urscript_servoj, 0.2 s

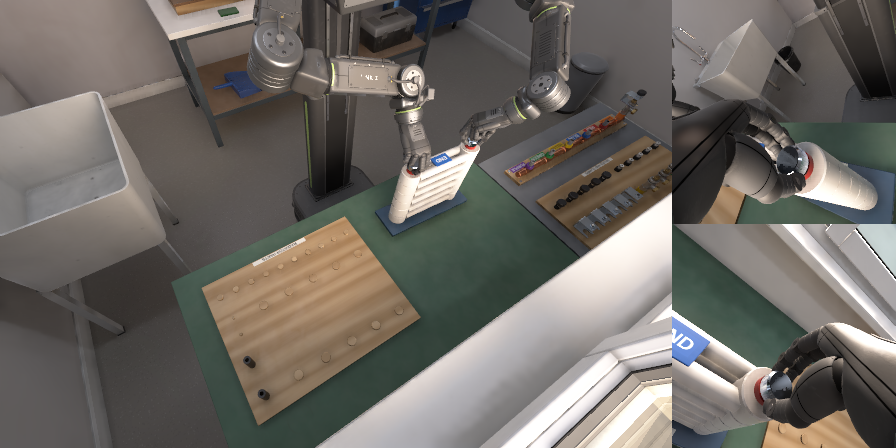R joints 71 38 -101 112 29 -76 96, 497 -107 1033, 0 0 -100, 99 -13 0, 23, tips 11 21 104, 20 57 105, 4 56 105, -9 36 47, -18 35 42. L joints 78 24 -104 62 128 -75 -107, 506 93 1033, 0 0 -100, 70 71 0, 23, tips 13 -22 104, 20 -59 105, 5 -57 105, -8 -36 47, -18 -35 42. Torso joints 928. Base. Camera 885 -584 1642, -46 29 -84, 51 86 2
servoj([1.2368, 0.6552, -1.7642, 1.9476, 0.4983, -1.3223, 1.6734]) # right
rq_move(183) # right
set_thumb([0.011, 0.021, 0.104]) # right
set_index([0.020, 0.057, 0.105]) # right
set_middle([0.004, 0.056, 0.105]) # right
set_ring([-0.009, 0.036, 0.047]) # right
set_little([-0.018, 0.035, 0.042]) # right
servoj([1.3640, 0.4130, -1.8235, 1.0904, 2.2256, -1.3031, -1.8664]) # left
rq_move(182) # left
set_thumb([0.013, -0.022, 0.104]) # left
set_index([0.020, -0.059, 0.105]) # left
set_middle([0.005, -0.057, 0.105]) # left
set_ring([-0.008, -0.036, 0.047]) # left
set_little([-0.018, -0.035, 0.042]) # left
set_torso([0.928])
set_base([0.000, 0.000, 0.0000])

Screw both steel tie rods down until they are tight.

servoj([1.2384, 0.6516, -1.7637, 1.9451, 0.5025, -1.3256, 1.6716]) # right
rq_move(230) # right
set_thumb([0.015, 0.041, 0.098]) # right
set_index([0.019, 0.049, 0.103]) # right
set_middle([0.005, 0.048, 0.102]) # right
set_little([-0.018, 0.035, 0.043]) # right
servoj([1.3656, 0.4126, -1.8238, 1.0907, 2.2231, -1.3091, -1.8613]) # left
rq_move(229) # left
set_thumb([0.012, -0.040, 0.099]) # left
set_index([0.019, -0.050, 0.103]) # left
set_middle([0.005, -0.049, 0.102]) # left
set_ring([-0.009, -0.035, 0.047]) # left
set_base([0.000, 0.000, -0.0005])
